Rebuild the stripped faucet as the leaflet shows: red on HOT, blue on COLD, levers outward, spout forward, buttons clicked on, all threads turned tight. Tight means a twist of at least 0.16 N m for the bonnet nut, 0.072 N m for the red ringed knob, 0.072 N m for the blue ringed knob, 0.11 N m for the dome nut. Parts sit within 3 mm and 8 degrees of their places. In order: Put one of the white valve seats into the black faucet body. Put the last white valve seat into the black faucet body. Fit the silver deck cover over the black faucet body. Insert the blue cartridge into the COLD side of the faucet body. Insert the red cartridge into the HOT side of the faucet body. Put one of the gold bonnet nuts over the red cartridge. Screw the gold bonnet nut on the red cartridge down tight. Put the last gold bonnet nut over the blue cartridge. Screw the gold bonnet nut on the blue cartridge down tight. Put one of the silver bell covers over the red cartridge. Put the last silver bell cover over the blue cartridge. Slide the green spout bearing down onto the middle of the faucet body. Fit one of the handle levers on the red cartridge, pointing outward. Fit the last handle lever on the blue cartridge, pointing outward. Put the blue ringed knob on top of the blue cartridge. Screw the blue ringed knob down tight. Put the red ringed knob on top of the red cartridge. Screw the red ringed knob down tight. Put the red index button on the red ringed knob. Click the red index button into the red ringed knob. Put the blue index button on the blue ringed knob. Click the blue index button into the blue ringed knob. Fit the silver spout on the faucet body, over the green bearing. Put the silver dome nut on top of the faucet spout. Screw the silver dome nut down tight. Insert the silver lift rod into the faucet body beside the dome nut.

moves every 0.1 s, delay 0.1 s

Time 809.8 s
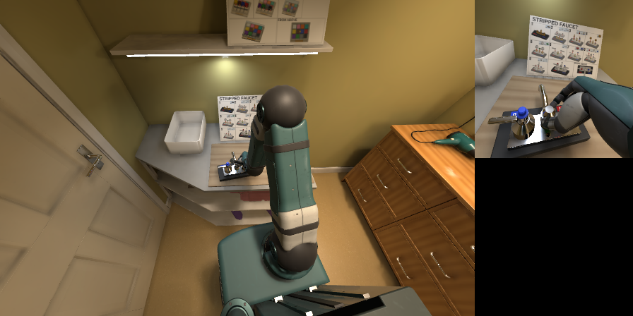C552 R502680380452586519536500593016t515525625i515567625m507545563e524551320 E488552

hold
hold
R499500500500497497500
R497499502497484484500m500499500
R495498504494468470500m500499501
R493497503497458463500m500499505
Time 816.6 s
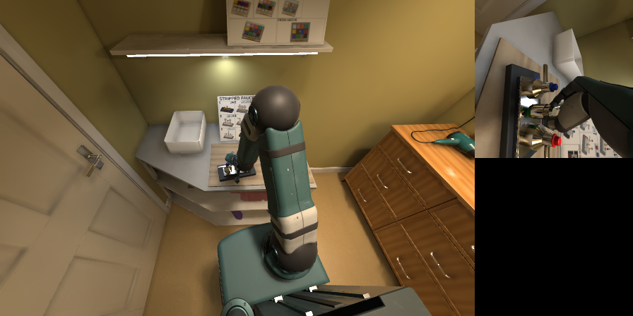C552 R500680380529589535423500564011t515529624i515566625m507544572e520549315 E488552

R503498505483532521500i501489497m500500497
R504498505483539526500m500500497
R505499504486542528500m500500497
R506499502491542529500m500500497
R507500500495542530500
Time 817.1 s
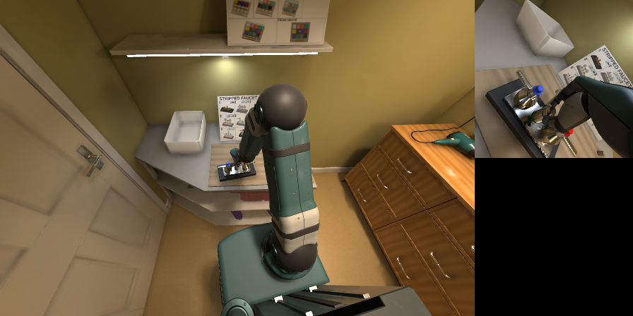C552 R500680380503600502468499595011t515529624i515565625m507544568e523548316 E488552

R507501499500541533500m500500497
R507502498504537532500
R505501498504522521500
R502501499502508508500m500501498
hold
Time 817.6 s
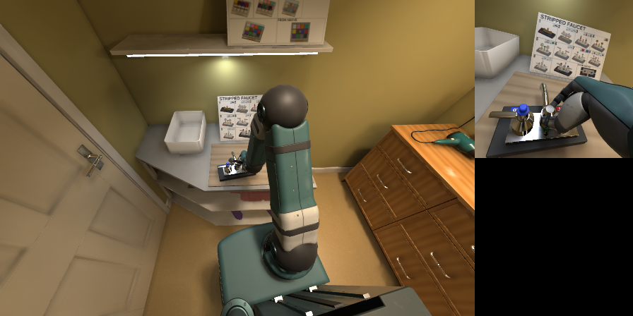C552 R501680380456589515532500595011t515529624i515565625m507544564e524550319 E488552

R501500500500500500500
Rt501510498i501492498
Rt500503499i500497499
Rt500499500i500501500m500500501
Rt500497500i500503500
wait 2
R499500501500498498500t500499500
R497499502497484484500t500499500m500499505
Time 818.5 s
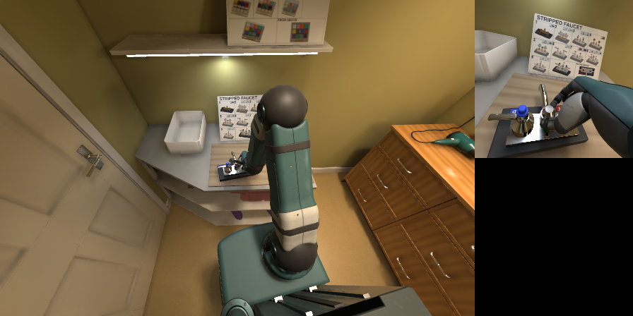C552 R502680380455588516533500595016t515526624i515568625m507545564e524551319 E488552

R495498503495468471500i500501500m500500506
R494497502498459465500t500499500m499500506
R494498500503455466500i500501501m500500502
R494499499509454468500m500500502
R494500496514455470500m500500502
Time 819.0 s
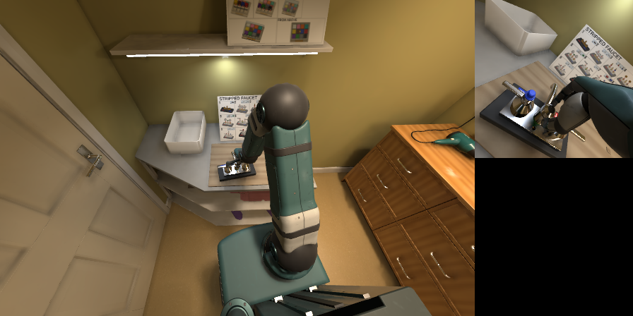C552 R501679380497600501478499597018t515525624i515569625m506545570e523548316 E488552

R495502494520457472500
R496503494523461474500m500500502
R497502496516475483500
Rm500500502
hold
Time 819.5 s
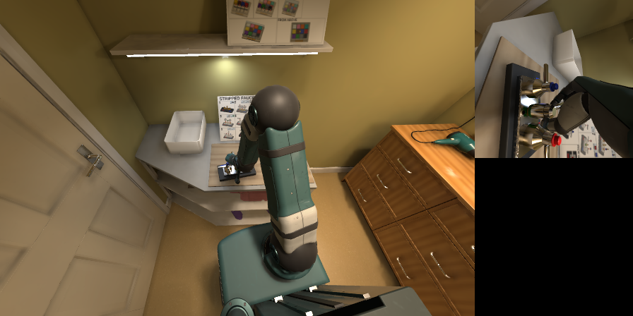C552 R500680380530586542419500559018t515524624i515570626m507544573e519549316 E488552

R501500500500500500500m500499501
hold
hold
R500500500499501501500t500505500i500494500
R500500500498502502500
R500500500498503502500i500493500
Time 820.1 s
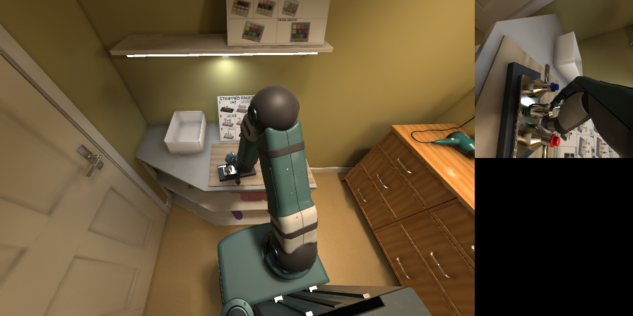C552 R500680380530586541420500560013t515527624i515566626m507543574e519549316 E488552

R500500500497503502500t500501500i500496499
R501499501496504502500t501506498i501491497m500500499
R501499502494508505500t501511497i502487496m500500497
R502499503488519513500t501513497i502485496
R503498504483532521500t501513497m500500497
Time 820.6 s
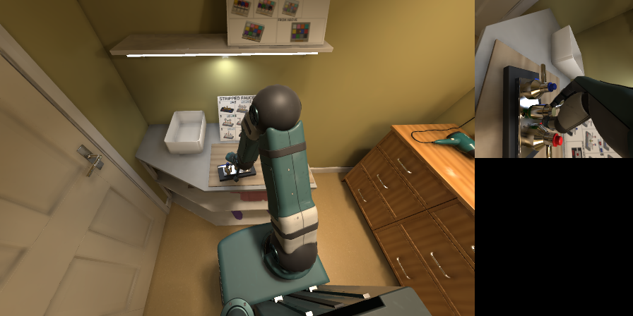C552 R500680380528591530427500568011t515528624i515565625m507543572e520549315 E488552

R505498505483539526500m500500497
R506499504486542527500m500500497
R506500501491542529500m500500497
R507501500496542530500
R507502498500541533500t503513497m500500497
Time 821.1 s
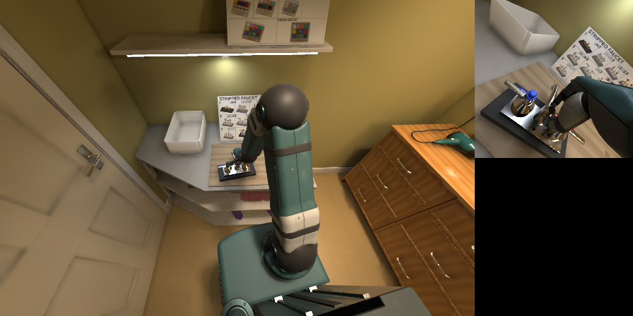C552 R501679380487599500491499600011t514528624i515564626m507544568e523548316 E488552

R506502497504536532500
R505501498504522521500m500500497
R502501499502509508500
R501500500
R501500500500500500500t502513496i502487496m500501499
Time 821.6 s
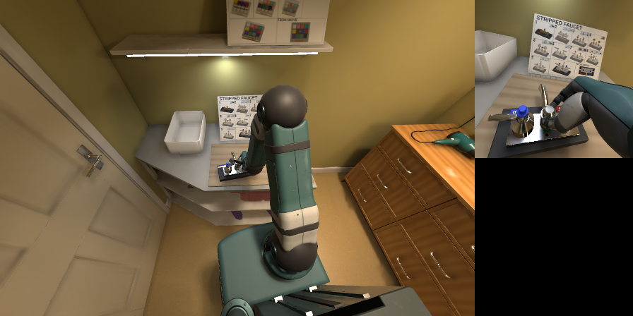C552 R502680380455588516533500594011t515528624i515564626m507544564e524551319 E488552

hold
R500500500
Rt501507498i501494498
Rt500500501i500501500m500499500
Rt500498500i500502500
Rt500496500i500504500
Rt500495500i500506500m500500503
Rt500497500i500504500m500500506
Rt501500500m499500508
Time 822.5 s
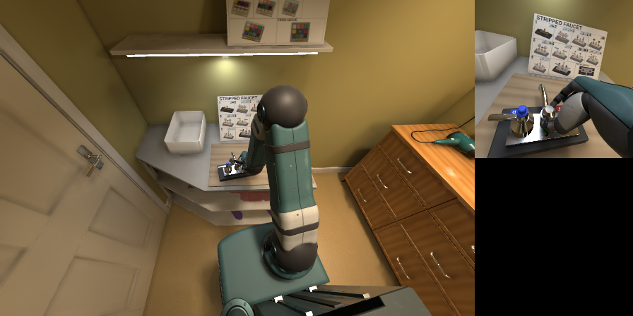C552 R502680380455588516533500594018t515524624i515568626m507544564e524551319 E488552

Rt500501500m499500506
R498499501498491491500m499500505
R496498503496475477500i500499500m500500502
R494497503497463468500m500500502
R494498501500457466500
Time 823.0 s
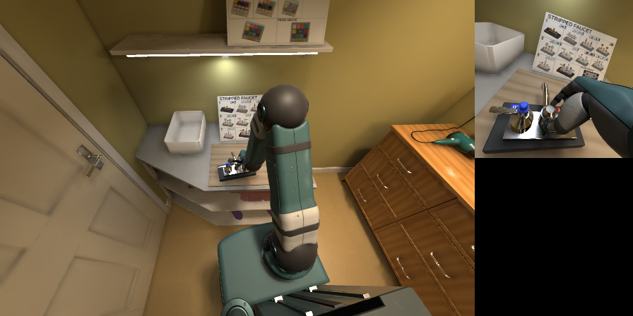C552 R501680380467594507517498598019t515523625i515571626m506543573e524549318 E488552

R494499500505455467500
R494499498511454469500
R495501495517455471500
R495502493523457472500
R496502495520468478500
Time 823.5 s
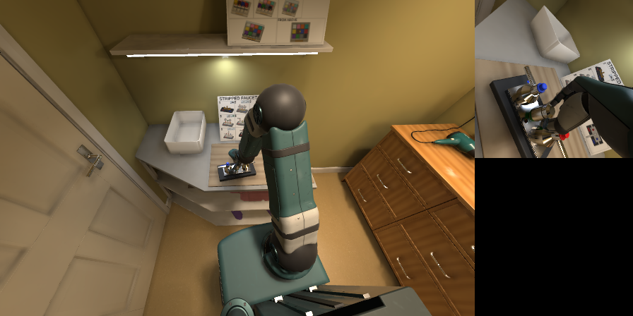C552 R501679380521596517440499580018t515523625i515570626m506543574e521548315 E488552

R498501497511484489500
hold
hold
hold
R500500501499501501500t500506500i500494500
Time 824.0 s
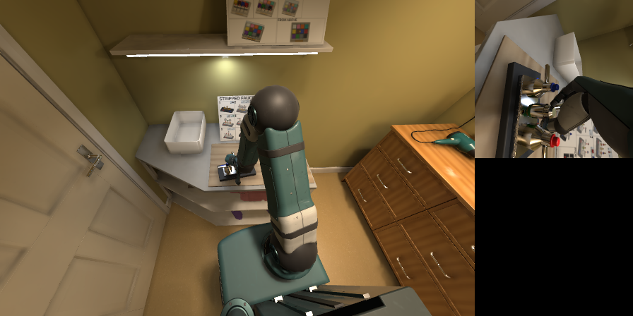C552 R500680380530586542419500559018t515523625i515570626m506543574e519549316 E488552

R500500501498502501500
R501500501498502502500t500506500i500493500
R501500500498503502500t500502499i500497499
R500499501496504503500t501506498i501492498m500500499
R501499502494508505500t501511497i502488496m500500497
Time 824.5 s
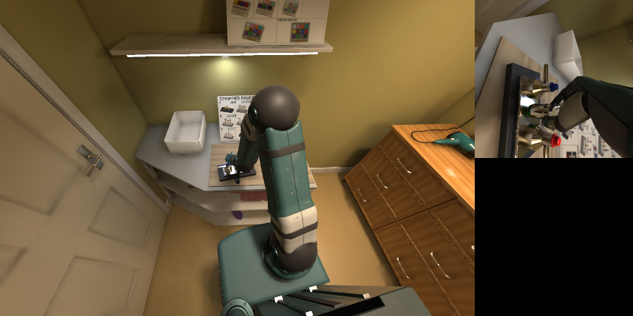C552 R500680380530587539421500561012t515527625i515566626m506543574e519549316 E488552

R502499503488520513500t501514497i502486496
R503498504482532521500m500500497
R504498504482539526500i502486496m500500497
R506499504486542527500t503513496m500500497
R506500502491542529500m500500497
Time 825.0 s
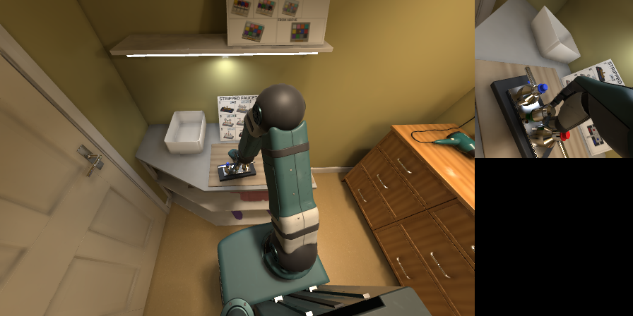C552 R500680380513599508453499588011t514529624i516564625m506543570e522548315 E488552

R507501500496542530500
R507501498501541533500i501487496m500500497
R507502497504537532500
R505501498504522521500t504513497m500500497
R502501499502509508500t503509498i501491498m500501498
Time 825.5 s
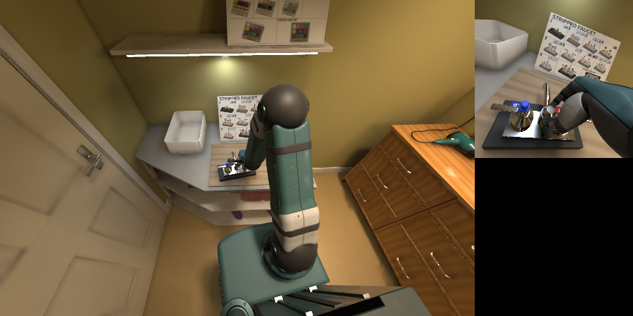C552 R501680380457589514530499595011t515528624i515564625m506543565e524551319 E488552

R501500500t502511497i501490497m500501498
R501500500500500500500t503512497i502489497m500501499
Rt502513497i502488497
hold
Rt502514496i502487496
hold
Rt501510497i501491497
Rt500504499i500497499
Rt500499500i500501500
Rt500497500i500503500
Rt500496500i500505500
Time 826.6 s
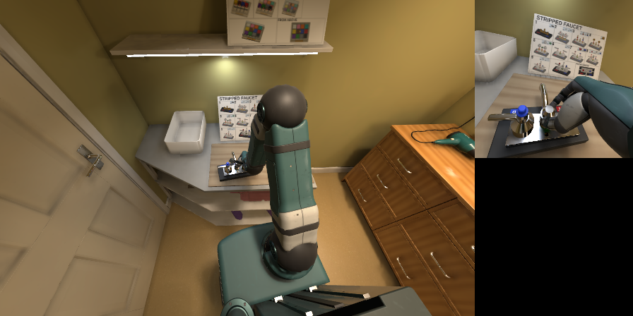C552 R502680380455588516533499594014t515526624i515565625m506545563e524551319 E488552

hold
Rt500499500m500499503
Rm500500506
R499499501499497497500m500500506
R497499502497484484500m500500506
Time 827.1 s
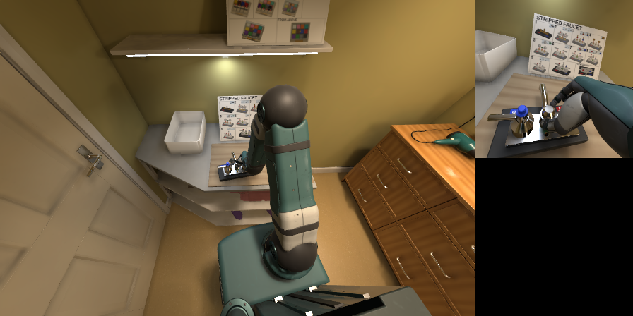C552 R502680380455588516533500595019t515524624i515570625m506544567e524551319 E488552

R495498503496468471500m500499505
R494497502498459466500
R493498500502456466500m500500502
R494499498508454468500m500500502
R494501496514454470500
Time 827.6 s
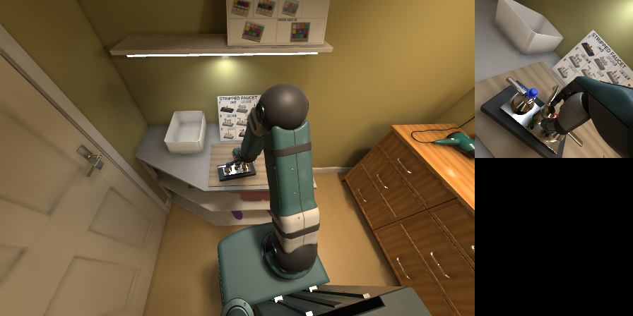C552 R501679380502600502469499595018t515524624i515570625m506543573e523548316 E488552

R495502495520457472500
R496503494523461474500
R498501496516475483500
R499500498
R500500499501499499500
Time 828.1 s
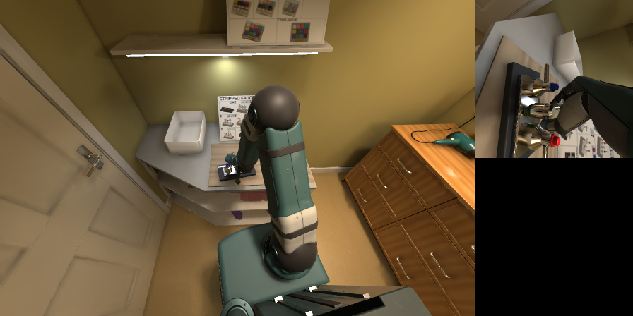C552 R500679380531586542419500559018t515524624i515570625m506543574e519549316 E488552

hold
hold
R500500501499501501500t500505500i500495500
R500500501498502501500
R500500501498502502500i500495500
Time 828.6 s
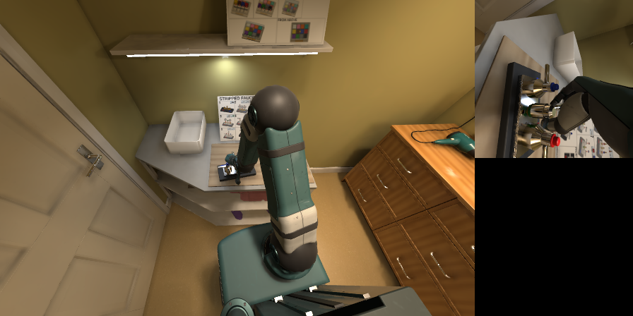C552 R500680380530586540420500560013t515527624i515567626m506543574e519549316 E488552

R500500500498503502500t500501500i500499500
R500500501497504503500t500504499i500495499m500500499
R501499502494508505500t501509498i501490497m500500497
R502498503487520513500t502513497i502486496
R503498505482532521500i502488496m500500497
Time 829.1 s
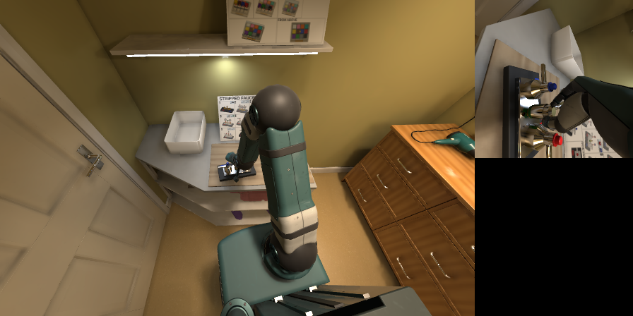C552 R500680380526593526431499572011t515528624i515565625m507543572e521548315 E488552

R504498505483539526500t502513497i502487497m500500497
R505499503486542528500m500500497
R506500501491543529500i501488497m500500497
R507501500496542530500m500500497
R507502498501540532500
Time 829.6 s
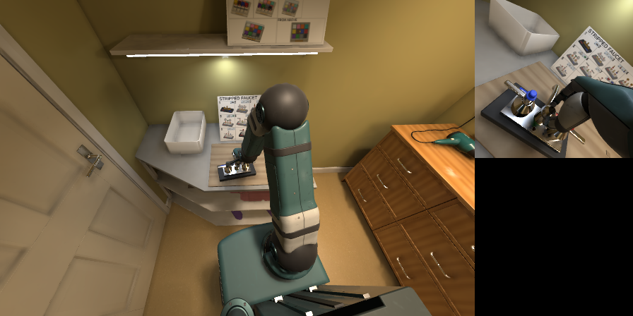C552 R501680380487599500491499600011t514529624i516564626m507543568e523548316 E488552

R507502497504536532500m500500497
R505502498503523521500
R502501500501509509500
Rm500501498
hold
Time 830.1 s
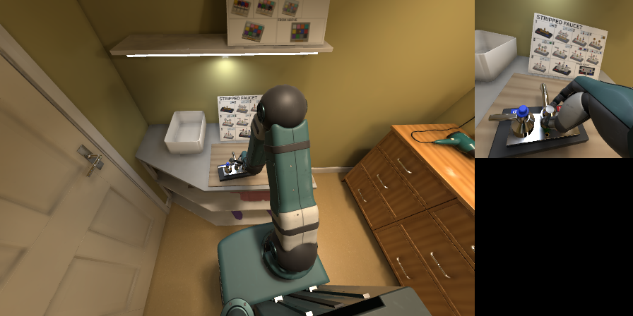C552 R501680380455588516533500594011t514528624i515564625m507543565e524551319 E488552

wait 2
Rt502507498i501494498
Rt500501500i500500501
Rt500498500i500502500
Rt500496500i500504500
Rt500496500i500504500
Ri500503500
Rt501499500i500502500m500499504
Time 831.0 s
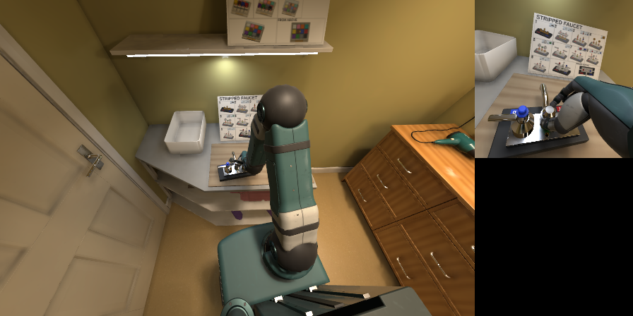C552 R501680380455588516533500594017t514524625i515568626m507544563e524551319 E488552

Rt501500500m500500506
Rt501501500m500500506
Rm499500506
R499499500499491492500m499500505
R496498502496476477500m500499503
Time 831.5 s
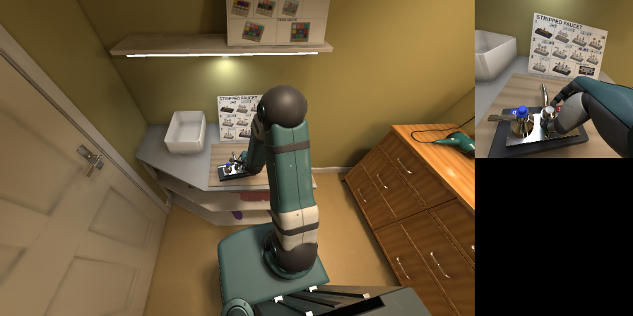C552 R502680380456588515532500595018t515524625i515570626m506544571e524550319 E488552

R494498503497464468500m500500502
R494498502500458467500
R494499500505457468500
R494499498510456470500
R495500496515457471500m500500501
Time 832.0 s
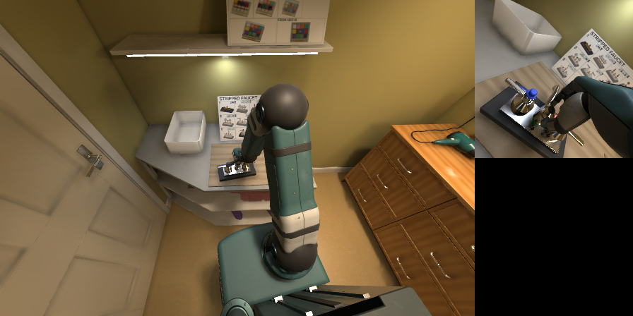C552 R501680380500600502472499596018t515524625i515570626m506543573e523548316 E488552

R495502494520458472500
R496502494518468479500
R498501497510484489500
hold
hold
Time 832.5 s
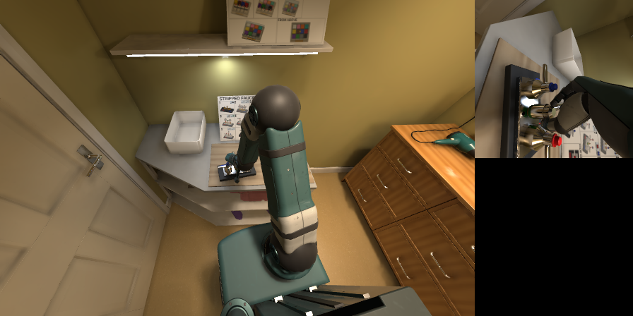C552 R500680380530588538421500562018t515524625i515570626m506543574e520549316 E488552

hold
R500500500499501501500t500506500i500494500
R500500500498502502500
R500500501498503502500t500506500i500493500
R501499501498503502500t500502499i500497499
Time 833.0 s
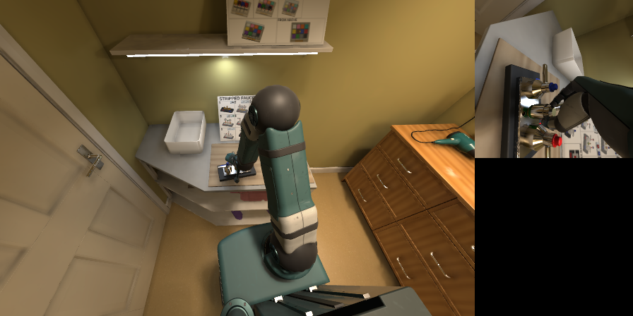C552 R500680380529589536423500564013t515527625i515566626m506543574e519549316 E488552

R501499501497504503500t501507498i501493498m500500499
R501500501494508505500t501512496i501489496m500500497
R502499503489519513500t501514496i502486496
R503498504484531520500m500500497
R504498504484538525500m500500497
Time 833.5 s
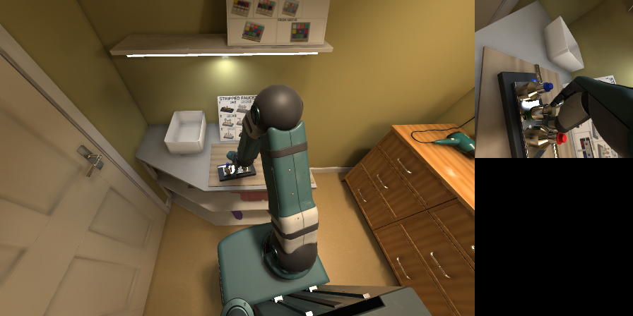C552 R500680380519597514444499583010t514529624i516565625m506543571e521548315 E488552

R505499503488541527500m500500497
R506500502492541528500m500500497
R507500500496541529500
R507501498501539531500t504513496m500500497
R507502498505535531500
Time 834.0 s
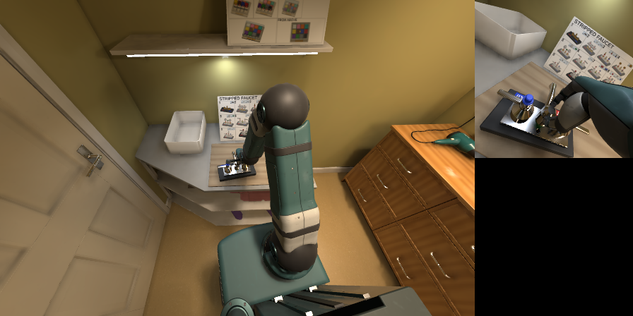C552 R501680380475597502507499600011t513529624i516564625m506544568e524549316 E488552

R505502498504522521500t504513497m500500497
hold
hold
Rm500501498
hold
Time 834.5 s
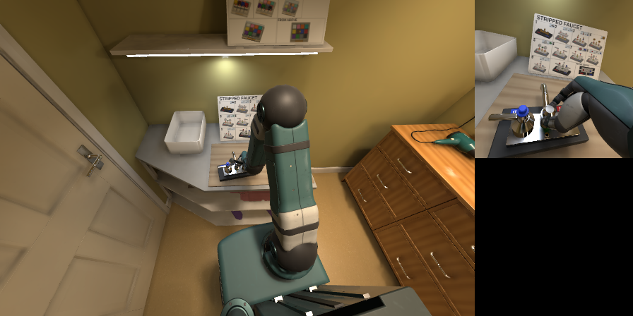C552 R501680380455588516533500594011t515528624i516564625m506544564e524551320 E488552

hold
Rt501507498i500494498
Rt499500500i500500501m500499501
Rt500498500i500502500
Rt500496500i500504500
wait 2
Rm500500505
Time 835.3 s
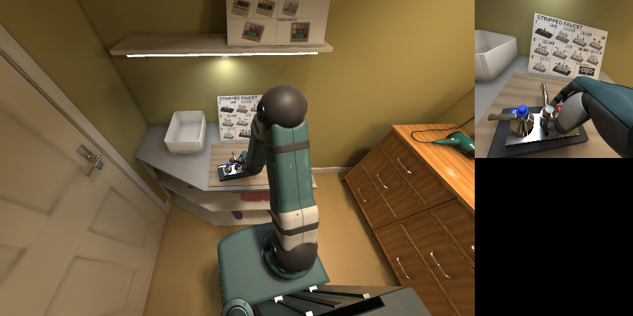C552 R502680380455588516533500595017t515524624i515569626m506544564e524551319 E488552

Ri500501500m500500506
R498499501499492492500m500500506
R496498503496476478500m500500505
R494497503496464468500m500500505
R494497502500458467500m500500502
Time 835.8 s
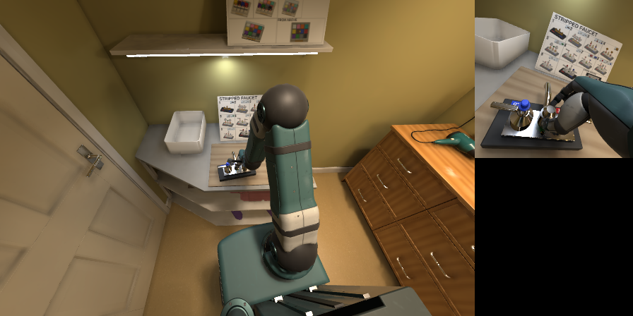C552 R501680381472596505511498599018t515524624i515570626m506543571e524550318 E488552

R494499500505457468500m500500502
R494500498510456470500
R495501496515457471500
R495501494520458473500
R496502494518468479500
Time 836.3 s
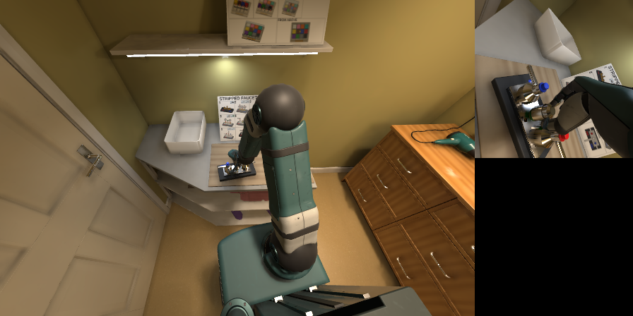C552 R500680380525593526431499572018t515524624i516570626m507543574e520549315 E488552

R498501497510485489500
R500501499503496497500
R500500500
hold
R500500500499501500500t500505500i499494500
R500500500498502501500
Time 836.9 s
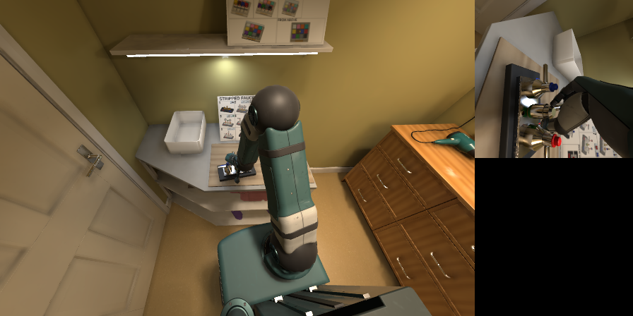C552 R500680380530588538422500562018t515524624i516570626m507543574e519549316 E488552

R500500501498502502500t500505500i500494500
R500499501498502502500t501500500i500497499
R501500501498503502500t501505499i501493498m500501499
R501500501496505503500t501510497i502489497m500500497
R502499502492513509500t501514496i502486496
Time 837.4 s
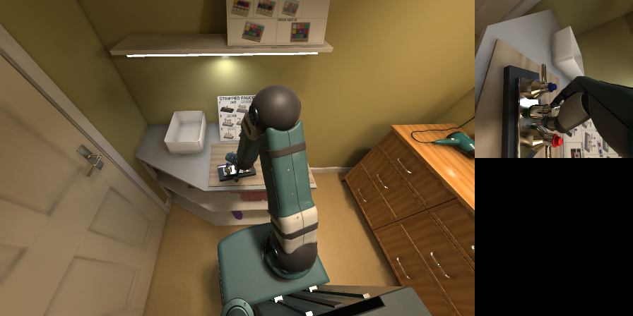C552 R500680380529590533424500565013t515527625i515565626m507543574e520549316 E488552

R503498503486526517500m500500497
R504498504484536523500m500500497
R505499504486540526500m500500497
R506500502490541527500m500500497
R506500501494541529500
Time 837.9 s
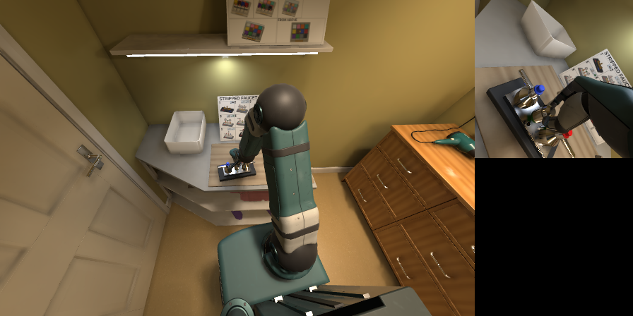C552 R501680380501600502470499595011t514528624i515564625m507543569e523548316 E488552

R506501499499540530500m500500497
R506502497503538532500
R506502497504529526500t503513497m500500497
R504501499502514514500
R502500500501504504500
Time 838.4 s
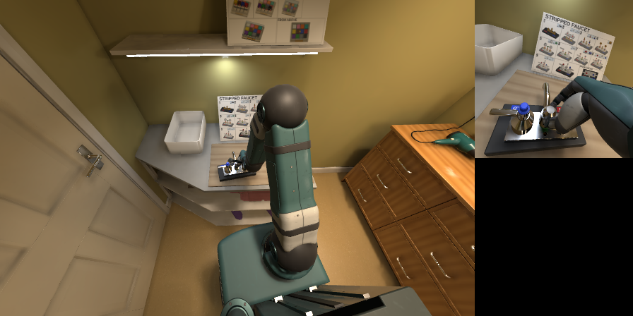C552 R501680380456588515532500595011t514528624i515564625m507544565e524551319 E488552

R501500500t504513497m500501499
hold
hold
hold
hold
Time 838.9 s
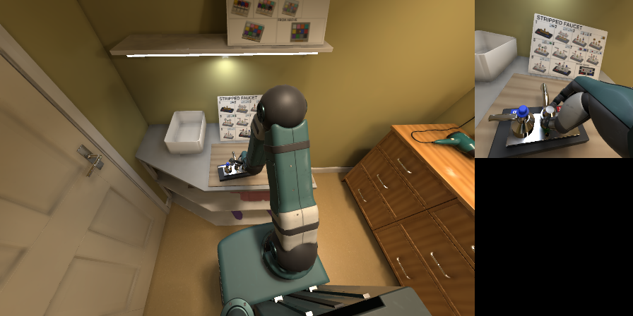C552 R501680380455588516533500594012t514528624i515564625m507545563e524551319 E488552

R501500500
hold
hold
Rt502507498i501493498
Rt499500500i500499500
Rt500498500i500502500
Rt500496500i500504500
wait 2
Rt501500500i500502500m500499505
Rm500500506
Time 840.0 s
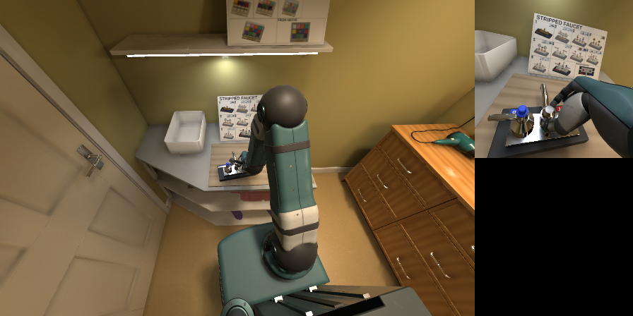C552 R502680380455588516533500594018t514524624i515568626m507544563e524551319 E488552

R499500501499492492500m499500506
R496499503496477478500
R494497503496465469500m500500502
R494497502499460468500m500500502
R495499500504458469500m500500502
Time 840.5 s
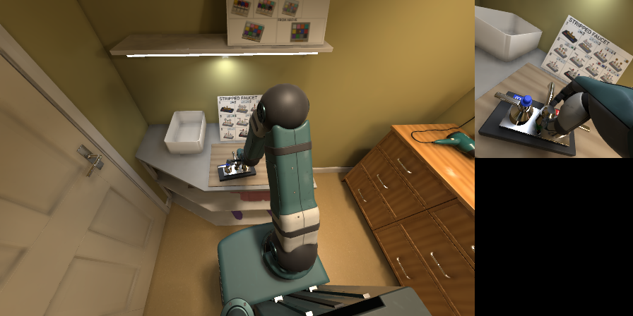C552 R501680381483598501497499600018t515524624i515570626m506544570e524549317 E488552

R494500498509458471500m500500502
R494500496513458473500m500500502
R495501495518459473500m500500502
R497501495516469480500m500500502
R499501497509485490500
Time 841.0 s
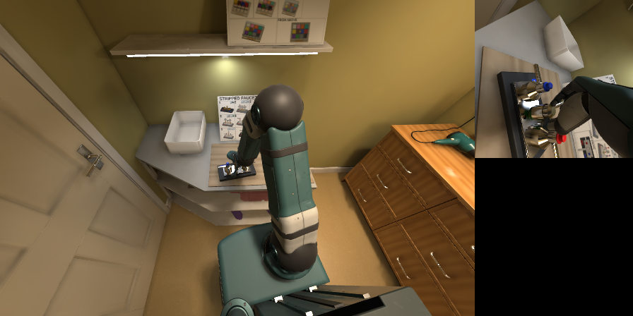C552 R500680380526593527429499571018t515524624i515570626m506544573e521548315 E488552

hold
hold
R499500500500500500500
hold
R500500500
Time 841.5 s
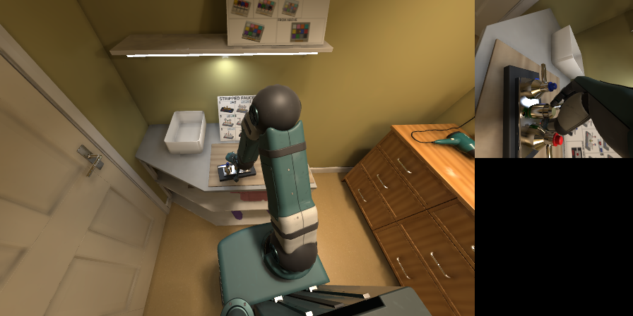C552 R500680380529590533424500565018t515524624i515570626m506544574e520549316 E488552

Rt500504500i500494500
R501500500499502501500
R500500501498503502500t500504500i500494500
R500500501498503502500t500504500i500499499
R501500501497503502500t500501500i500496499
R501499501496505503500t501506499i501491498m500500498
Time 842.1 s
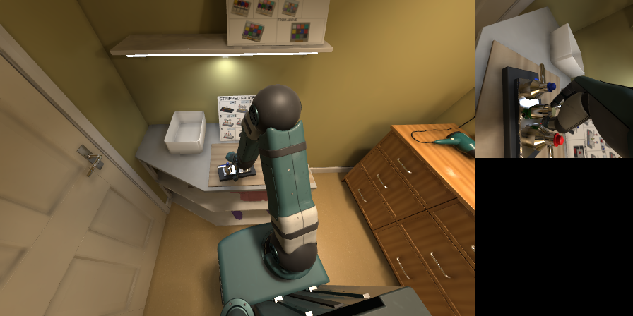C552 R500680380528591531426500568013t515527624i515566626m506544574e520549316 E488552

R501499502493513509500t501510497i502486496m500500497
R503499503488525517500t501512497i502485496m500500497
R505499504485535522500i502487496m500500497
R506499503487538525500t504512497m500500497
R506500501491539526500m500500497
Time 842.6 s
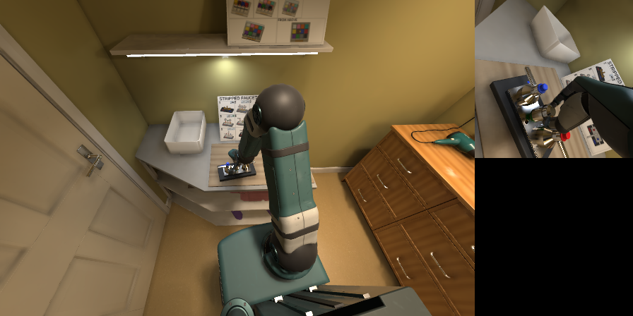C552 R501680381513599508453499588011t512528624i515563625m507544571e522548315 E488552

R506500499495539528500t507512497m500500497
R506501498499539530500
R506502497503537531500t509512497m500500497
R506502497505528525500
R504501499503513513500m500500497
